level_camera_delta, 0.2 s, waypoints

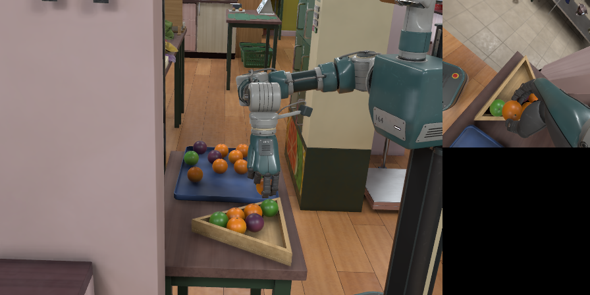R 132 542 1116, -1 90 43, 7 43 -90, 37, tips 15 20 124, 23 72 125, 6 72 125, -10 43 56, -22 42 51. Camera 1419, 1 37 93, 100 -3 0

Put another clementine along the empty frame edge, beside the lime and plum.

R512524473504498502485t501512498i499494499m500494498r500499500l500500500
